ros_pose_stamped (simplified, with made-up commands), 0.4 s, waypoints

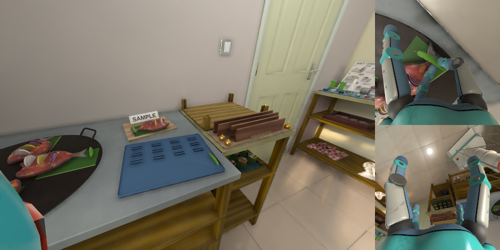R 301 -379 423, 0 0 -100, 0 100 0, 126, tips 0 -73 123, 72 0 123, 0 72 123, -72 0 123. L -143 769 32, 0 1 -100, -88 47 0, 6, tips 0 10 122, 84 0 118, 0 -10 123, -84 0 117. Base. Head 40 27. Camera 145 59 332, 68 57 -45, 64 -77 0
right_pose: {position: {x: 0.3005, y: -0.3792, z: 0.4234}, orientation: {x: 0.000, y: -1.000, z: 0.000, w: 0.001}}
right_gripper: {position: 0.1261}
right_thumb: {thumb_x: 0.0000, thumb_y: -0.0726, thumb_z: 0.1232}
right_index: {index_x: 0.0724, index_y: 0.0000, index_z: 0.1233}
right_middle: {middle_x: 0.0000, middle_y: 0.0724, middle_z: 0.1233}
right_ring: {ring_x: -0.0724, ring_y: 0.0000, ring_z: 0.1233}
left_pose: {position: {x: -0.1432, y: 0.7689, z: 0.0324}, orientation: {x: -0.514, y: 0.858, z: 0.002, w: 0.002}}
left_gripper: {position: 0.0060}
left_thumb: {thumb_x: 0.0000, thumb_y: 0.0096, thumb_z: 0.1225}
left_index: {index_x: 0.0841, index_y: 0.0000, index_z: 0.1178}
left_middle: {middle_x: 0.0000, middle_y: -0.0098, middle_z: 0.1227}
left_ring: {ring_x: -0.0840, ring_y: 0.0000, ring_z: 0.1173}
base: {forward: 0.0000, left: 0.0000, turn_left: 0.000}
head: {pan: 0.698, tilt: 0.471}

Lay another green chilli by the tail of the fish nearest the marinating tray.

right_pose: {position: {x: 0.3009, y: -0.3789, z: 0.4240}, orientation: {x: 0.000, y: -1.000, z: 0.000, w: 0.000}}
right_index: {index_x: 0.0723, index_y: 0.0000, index_z: 0.1233}
left_pose: {position: {x: -0.1413, y: 0.7706, z: 0.0229}, orientation: {x: -0.514, y: 0.858, z: 0.002, w: 0.002}}
left_gripper: {position: 0.0000}
left_thumb: {thumb_x: 0.0000, thumb_y: 0.0067, thumb_z: 0.1206}
left_index: {index_x: 0.0840, index_y: 0.0000, index_z: 0.1178}
left_middle: {middle_x: 0.0000, middle_y: -0.0043, middle_z: 0.1200}
base: {forward: 0.0000, left: 0.0001, turn_left: 0.000}
head: {pan: 0.689, tilt: 0.471}
